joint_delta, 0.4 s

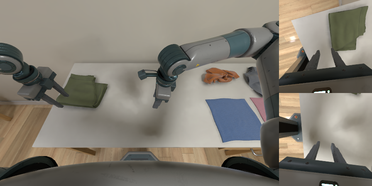R joints 91 30 -93 139 -96 86 26, 403 -77 1026, 7 6 -100, 99 -12 7, 50. L joints 91 80 -92 137 87 -85 -40, 406 382 1025, 6 -4 -100, 99 -12 7, 50. Torso joints 775. Base. Head 0 55. Camera 127 4 1489, 57 0 -82, 0 -100 0

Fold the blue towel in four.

R500499500499500500500500 L500500500499500500499500 B474380499
